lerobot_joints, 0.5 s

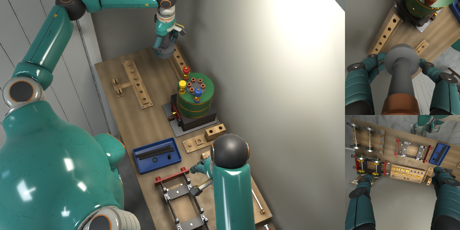R joints 126 98 -73 120 128 -109 -34, 295 -302 405, 1 -1 -100, 0 100 -1, 126, tips 0 -75 146, 12 74 147, -12 74 147. L joints 101 61 -76 78 -79 94 -121, 548 248 242, -1 1 -100, -94 -34 1, 67, tips 0 43 145, 12 -41 147, -12 -42 146. Torso joints 473. Base. Camera 30 -445 1277, 31 38 -87, 80 -61 2
{"right_j1.pos": 125.6, "right_j2.pos": 98.2, "right_j3.pos": -73.4, "right_j4.pos": 120.5, "right_j5.pos": 128.3, "right_j6.pos": -108.9, "right_j7.pos": -33.9, "right_grip.pos": 100, "right_thumb_x.pos": 0.0, "right_thumb_y.pos": -74.9, "right_thumb_z.pos": 145.6, "right_index_x.pos": 11.5, "right_index_y.pos": 73.7, "right_index_z.pos": 146.7, "right_middle_x.pos": -11.5, "right_middle_y.pos": 73.7, "right_middle_z.pos": 146.7, "left_j1.pos": 101.0, "left_j2.pos": 60.7, "left_j3.pos": -76.0, "left_j4.pos": 77.7, "left_j5.pos": -79.0, "left_j6.pos": 94.5, "left_j7.pos": -120.7, "left_grip.pos": 53, "left_thumb_x.pos": 0.0, "left_thumb_y.pos": 42.7, "left_thumb_z.pos": 145.3, "left_index_x.pos": 11.5, "left_index_y.pos": -40.7, "left_index_z.pos": 146.5, "left_middle_x.pos": -11.5, "left_middle_y.pos": -42.5, "left_middle_z.pos": 146.5, "t1.pos": 472.8, "forward.pos": 0.0, "left.pos": 0.0, "turn_left.pos": 0.0}

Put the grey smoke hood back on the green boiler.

{"right_j1.pos": 125.6, "right_j2.pos": 98.2, "right_j3.pos": -73.4, "right_j4.pos": 120.5, "right_j5.pos": 128.4, "right_j6.pos": -108.9, "right_j7.pos": -33.9, "right_grip.pos": 100, "right_thumb_x.pos": 0.0, "right_thumb_y.pos": -74.9, "right_thumb_z.pos": 145.6, "right_index_x.pos": 11.5, "right_index_y.pos": 73.6, "right_index_z.pos": 146.8, "right_middle_x.pos": -11.5, "right_middle_y.pos": 73.6, "right_middle_z.pos": 146.8, "left_j1.pos": 110.1, "left_j2.pos": 47.5, "left_j3.pos": -73.8, "left_j4.pos": 69.8, "left_j5.pos": -76.4, "left_j6.pos": 101.4, "left_j7.pos": -112.5, "left_grip.pos": 42, "left_thumb_x.pos": 0.0, "left_thumb_y.pos": 13.0, "left_thumb_z.pos": 139.4, "left_index_x.pos": 11.5, "left_index_y.pos": -16.9, "left_index_z.pos": 142.5, "left_middle_x.pos": -11.5, "left_middle_y.pos": -19.0, "left_middle_z.pos": 143.2, "t1.pos": 472.9, "forward.pos": 0.0, "left.pos": 0.0, "turn_left.pos": 0.0}
